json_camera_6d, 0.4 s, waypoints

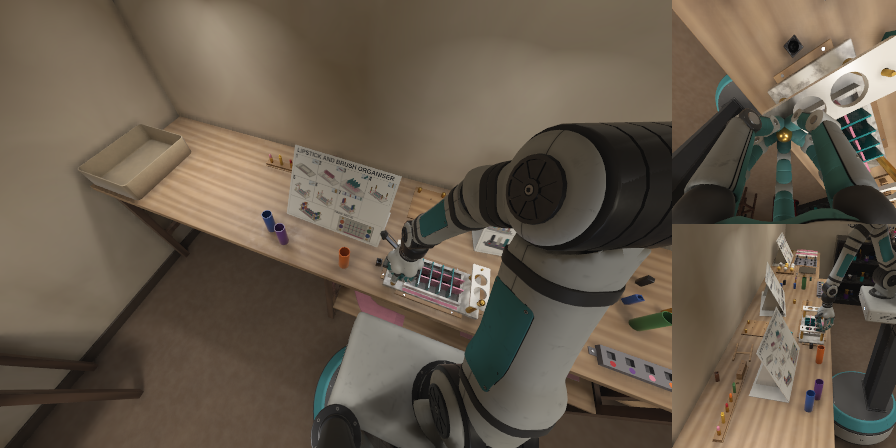R 207 165 814, 0 55 83, 95 26 -17, 9, tips 0 -12 145, 12 -4 144, 8 10 145, -7 10 145, -12 -3 145. Base. Camera 1677, 0 -56 -83
{"arm": {"position": [0.207, 0.165, 0.814], "rotation": [0.313, -0.792, 0.525, 0.950, 0.260, -0.173], "gripper": 0.009, "thumb": [0.000, -0.012, 0.145], "index": [0.012, -0.004, 0.144], "middle": [0.008, 0.010, 0.145], "ring": [-0.007, 0.010, 0.145], "little": [-0.012, -0.003, 0.145]}, "base": [0.000, 0.000, 0.000]}

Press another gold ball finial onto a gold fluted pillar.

{"arm": {"position": [0.207, 0.168, 0.817], "rotation": [0.311, -0.794, 0.523, 0.950, 0.256, -0.177], "gripper": 0.023, "thumb": [0.000, 0.011, 0.127], "index": [-0.020, 0.007, 0.117], "middle": [-0.014, -0.018, 0.116], "ring": [0.015, -0.020, 0.114], "little": [0.023, 0.008, 0.114]}, "base": [0.000, 0.000, 0.000]}
